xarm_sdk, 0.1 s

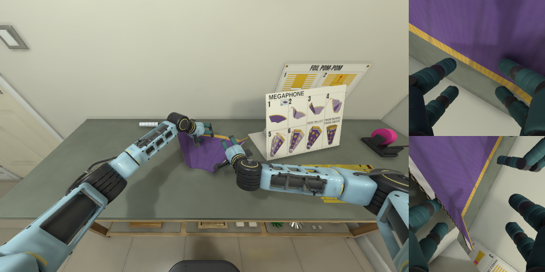R 531 -113 81, 88 5 -47, 41 42 81, 70, tips 18 -43 131, 19 42 131, -19 43 131, -19 -43 131. L 664 -10 39, 47 -51 -72, 8 84 -54, 44, tips 18 30 131, 19 -30 131, -19 -30 131, -19 30 131. Base. Head 0 43. Camera 133 -1 523, 73 0 -68, 0 -100 0
right.set_servo_cartesian([531.3, -112.8, 80.9, 120.3, 20.2, 104.8])
right.set_gripper_position(530)
right.move_thumb(18.4, -43.3, 131.1)
right.move_index(18.6, 42.5, 131.2)
right.move_middle(-18.6, 42.8, 131.0)
right.move_ring(-18.6, -43.4, 131.1)
left.set_servo_cartesian([664.0, -9.8, 39.5, -143.5, 25.6, -167.8])
left.set_gripper_position(337)
left.move_thumb(18.5, 30.5, 130.9)
left.move_index(18.6, -30.0, 131.2)
left.move_middle(-18.6, -30.0, 131.2)
left.move_ring(-18.6, 30.4, 131.2)
base.move(0.0, 0.0, 0.0)
head.move(0.0, 43.0)

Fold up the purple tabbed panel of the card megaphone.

right.set_servo_cartesian([547.2, -81.3, 118.4, 120.2, 20.3, 104.9])
right.set_gripper_position(529)
right.move_thumb(18.3, -43.0, 131.1)
right.move_index(18.6, 42.7, 131.2)
right.move_middle(-18.6, 42.6, 131.5)
right.move_ring(-18.6, -43.1, 131.1)
left.set_servo_cartesian([663.7, -9.5, 27.9, -143.3, 25.2, -167.7])
left.set_gripper_position(487)
left.move_thumb(20.5, 49.9, 132.0)
left.move_index(18.6, -30.3, 131.3)
left.move_middle(-18.6, -30.3, 131.3)
left.move_ring(-18.6, 30.8, 131.3)
